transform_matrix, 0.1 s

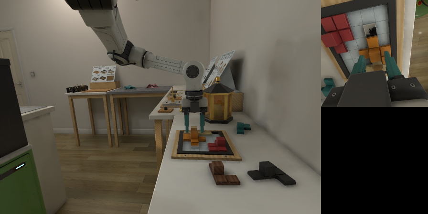R 555 270 56, 0 0 -100, -100 -2 0, 47. Base. Camera 544 -391 296, -18 96 -22, 98 17 -5
matrix: 0.019 -1.000 0.002 0.555 -1.000 -0.019 0.000 0.270 0.000 -0.002 -1.000 0.056; gripper: 0.047
base: 0.000 0.000 0.000

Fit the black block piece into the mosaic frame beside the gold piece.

matrix: 0.036 -0.999 0.002 0.573 -0.999 -0.036 0.000 0.250 0.001 -0.002 -1.000 0.090
